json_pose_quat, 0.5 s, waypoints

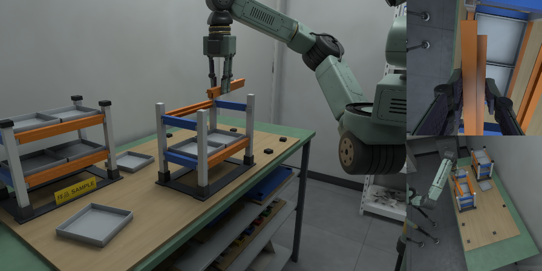R 647 13 323, 0 -1 -100, 99 13 0, 26. Base. Camera 157 759 461, 57 -76 -31, -81 -59 -1
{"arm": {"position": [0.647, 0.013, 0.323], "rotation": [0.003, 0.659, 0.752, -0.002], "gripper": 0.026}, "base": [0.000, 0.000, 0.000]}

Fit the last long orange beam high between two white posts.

{"arm": {"position": [0.629, 0.047, 0.304], "rotation": [0.004, 0.711, 0.703, -0.004], "gripper": 0.016}}
